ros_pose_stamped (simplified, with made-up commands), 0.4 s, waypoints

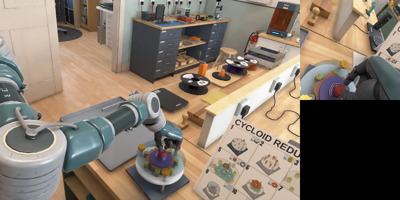R 425 -457 148, 0 0 -100, 94 -33 0, 0, tips 16 38 124, 22 61 126, 7 44 75, -10 40 66, -22 39 59. Base. Camera -46 -775 659, 65 56 -51, 70 -70 12
pose: {position: {x: 0.4251, y: -0.4572, z: 0.1475}, orientation: {x: 0.817, y: 0.577, z: -0.001, w: 0.000}}
gripper: {position: 0.0000}
thumb: {thumb_x: 0.0164, thumb_y: 0.0377, thumb_z: 0.1243}
index: {index_x: 0.0216, index_y: 0.0606, index_z: 0.1264}
middle: {middle_x: 0.0066, middle_y: 0.0435, middle_z: 0.0745}
ring: {ring_x: -0.0097, ring_y: 0.0402, ring_z: 0.0656}
little: {little_x: -0.0215, little_y: 0.0394, little_z: 0.0594}
base: {forward: 0.0000, left: 0.0000, turn_left: 0.000}

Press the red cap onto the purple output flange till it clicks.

pose: {position: {x: 0.4246, y: -0.4588, z: 0.1428}, orientation: {x: 0.817, y: 0.577, z: -0.001, w: 0.001}}
gripper: {position: 0.0002}
thumb: {thumb_x: 0.0164, thumb_y: 0.0376, thumb_z: 0.1243}
index: {index_x: 0.0206, index_y: 0.0556, index_z: 0.1255}
middle: {middle_x: 0.0066, middle_y: 0.0435, middle_z: 0.0746}
ring: {ring_x: -0.0098, ring_y: 0.0402, ring_z: 0.0657}
little: {little_x: -0.0209, little_y: 0.0397, little_z: 0.0585}
base: {forward: 0.0000, left: -0.0001, turn_left: 0.000}
